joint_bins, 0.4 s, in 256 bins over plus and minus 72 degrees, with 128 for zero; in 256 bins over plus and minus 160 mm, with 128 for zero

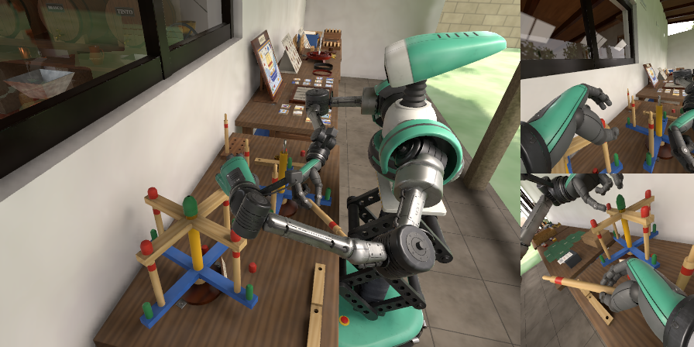R joints 90 7 -91 109 47 -39 113, 302 294 227, -42 70 -57, 88 47 -6, 10, tips 15 35 123, 24 60 125, 7 61 125, -10 43 56, -22 42 51. L joints 36 71 -1 77 142 -84 -33, 467 385 355, -1 -76 -65, -68 48 -56, 46, tips 15 -17 124, 24 -77 126, 6 -78 125, -10 -40 66, -22 -39 59. Torso joints 249. Base. Camera 317 978 774, 17 -81 -56, -98 -22 2

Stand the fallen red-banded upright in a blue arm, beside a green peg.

101 123 131 127 84 114 160 0 128 128 128 128 128 128 128 128 128 128 128 128 128 128 128 128 128 128 128 128 128 128 121 128 128 128 128 128 128 128 128 128 128 128 128 128 128 128 128 128 128 128
